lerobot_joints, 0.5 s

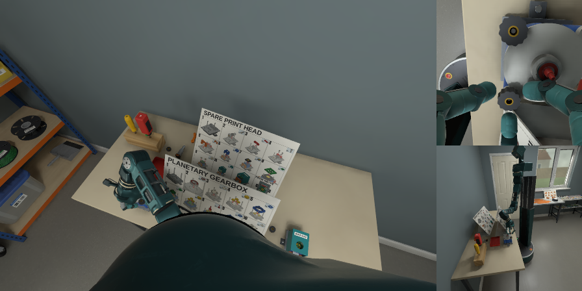R joints -23 20 83 41 -105 93, 422 222 96, 0 0 -100, 51 -86 0, 33, tips 0 -25 153, 22 13 152, -21 12 152. Torso joints 828. Base. Camera 99 -17 861, 55 -13 -82, -23 -97 0
{"j1.pos": -23.1, "j2.pos": 19.8, "j3.pos": 83.1, "j4.pos": 41.1, "j5.pos": -104.5, "j6.pos": 92.7, "grip.pos": 23, "thumb_x.pos": 0.0, "thumb_y.pos": -24.8, "thumb_z.pos": 152.5, "index_x.pos": 22.0, "index_y.pos": 12.7, "index_z.pos": 152.0, "middle_x.pos": -21.4, "middle_y.pos": 12.4, "middle_z.pos": 152.0, "t1.pos": 827.8, "forward.pos": 0.0, "left.pos": 0.0, "turn_left.pos": 0.0}

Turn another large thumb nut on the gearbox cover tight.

{"j1.pos": -23.2, "j2.pos": 19.8, "j3.pos": 82.7, "j4.pos": 41.1, "j5.pos": -104.1, "j6.pos": 92.6, "grip.pos": 20, "thumb_x.pos": 0.0, "thumb_y.pos": -20.8, "thumb_z.pos": 152.5, "index_x.pos": 20.0, "index_y.pos": 11.2, "index_z.pos": 153.0, "middle_x.pos": -19.0, "middle_y.pos": 10.9, "middle_z.pos": 153.0, "t1.pos": 827.8, "forward.pos": -0.1, "left.pos": 0.0, "turn_left.pos": 0.0}
